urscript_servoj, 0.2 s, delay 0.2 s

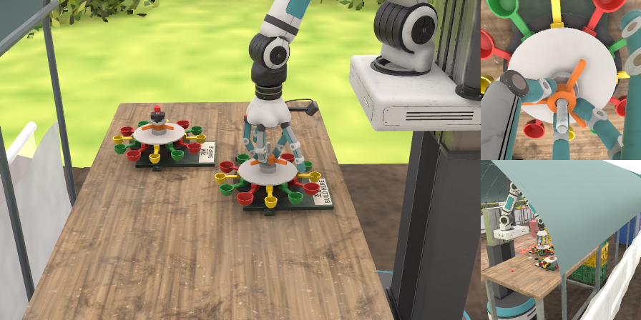R joints -27 18 134 -1 29 -5, 393 167 108, 0 -1 -100, 85 53 -1, 25, tips 0 -21 146, 89 -29 145, 13 17 146, -11 16 146, -89 -29 145. Torso joints 725. Base. Camera 462 1385 722, 0 -89 -46, -100 1 -1
servoj([-0.4662, 0.3087, 2.3327, -0.0097, 0.5065, -0.0839])
rq_move(215)
set_thumb([0.000, -0.021, 0.146])
set_index([0.089, -0.029, 0.145])
set_middle([0.013, 0.017, 0.146])
set_ring([-0.011, 0.016, 0.146])
set_little([-0.089, -0.029, 0.145])
set_torso([0.725])
set_base([0.000, 0.000, 0.0000])

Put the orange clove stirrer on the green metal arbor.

servoj([-0.4663, 0.3257, 2.3334, -0.0100, 0.4867, -0.0834])
rq_move(239)
set_thumb([0.000, -0.015, 0.143])
set_index([0.089, -0.029, 0.146])
set_middle([0.011, 0.012, 0.144])
set_ring([-0.008, 0.011, 0.144])
set_base([0.000, 0.000, 0.0001])
